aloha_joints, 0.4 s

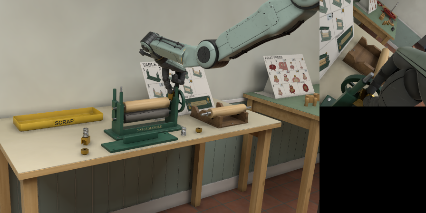R joints 41 51 46 -42 -101 92, 498 -558 179, -6 -5 -100, -77 -64 8, 0, tips 20 44 148, 22 68 150, 8 54 77, -13 50 69. Torso joints 662. Base. Camera 363 1103 558, 11 -96 -27, -99 -13 5
[0.723, 0.898, 0.796, -0.731, -1.764, 1.602, 0.00, 0.020, 0.044, 0.148, 0.022, 0.068, 0.150, 0.008, 0.054, 0.077, -0.013, 0.050, 0.069, 0.662, 0.000, 0.000, 0.000]

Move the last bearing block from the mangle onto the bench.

[0.723, 0.896, 0.823, -0.734, -1.782, 1.585, 0.00, 0.021, 0.053, 0.145, 0.024, 0.059, 0.146, 0.008, 0.054, 0.076, -0.013, 0.052, 0.067, 0.662, 0.000, 0.000, 0.000]
